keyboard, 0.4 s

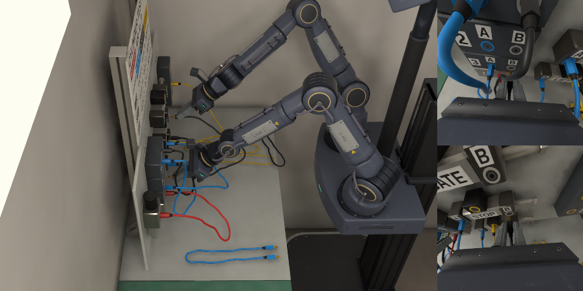R -124 1224 1377, -74 67 -9, 0 14 99, 13. L -126 1281 1145, -73 68 2, -2 -5 100, 12. Base. Camera 1466, 0 71 71, 100 0 0

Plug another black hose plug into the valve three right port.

R> a10 x13 L> a10 x11
